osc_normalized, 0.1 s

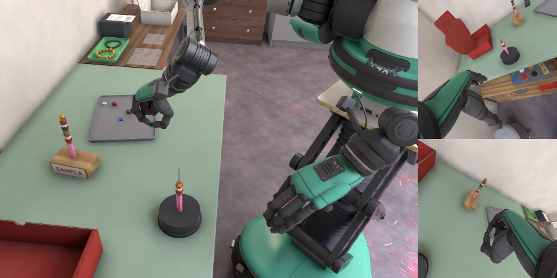R 491 -323 147, 0 1 -100, 36 -93 0, 2, tips 18 35 106, 18 58 107, 6 44 64, -10 42 57, -22 41 52. L 437 52 147, 1 -1 -100, -86 51 -1, 96, tips 15 12 123, 21 -106 124, 4 -106 125, -13 -107 122, -28 -104 102. Camera 829 191 617, -55 -54 -64, -72 69 5

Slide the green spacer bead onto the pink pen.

[0.043, 0.154, 0.045, 0.000, 0.001, -0.012, 1.00, 0.000, 0.000, 0.000, 0.000, 0.000, 0.000, 0.000, 0.000, 0.000, 0.000, 0.000, 0.000, 0.000, 0.000, 0.000, 0.000, 0.000, 0.000, 0.000, 0.000, 0.000, -1.00, 0.000, 0.000, 0.000, 0.000, 0.000, 0.000, 0.000, 0.000, 0.000, 0.000, 0.000, 0.000, 0.000, 0.000, 0.000]
